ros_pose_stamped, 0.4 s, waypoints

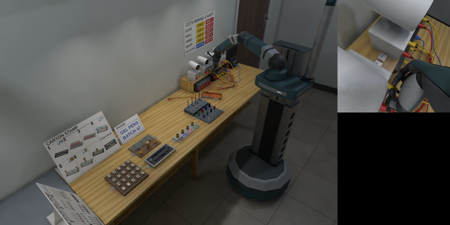R -31 -680 130, 57 -19 -80, -82 -7 -57, 1, tips 17 34 107, 19 54 109, 7 45 63. Base. Camera 1562 763 1243, -48 -65 -59, -77 63 -6
pose: {position: {x: -0.0313, y: -0.6799, z: 0.1295}, orientation: {x: -0.675, y: 0.666, z: -0.286, w: 0.140}}
gripper: {position: 0.0008}
thumb: {thumb_x: 0.0166, thumb_y: 0.0336, thumb_z: 0.1067}
index: {index_x: 0.0189, index_y: 0.0540, index_z: 0.1088}
middle: {middle_x: 0.0066, middle_y: 0.0447, middle_z: 0.0630}
base: {forward: 0.0000, left: 0.0000, turn_left: 0.000}

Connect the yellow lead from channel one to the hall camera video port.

pose: {position: {x: -0.0309, y: -0.6868, z: 0.1318}, orientation: {x: -0.675, y: 0.666, z: -0.287, w: 0.139}}
gripper: {position: 0.0000}
thumb: {thumb_x: 0.0197, thumb_y: 0.0484, thumb_z: 0.0979}
index: {index_x: 0.0226, index_y: 0.0365, index_z: 0.0951}
middle: {middle_x: 0.0066, middle_y: 0.0448, middle_z: 0.0628}
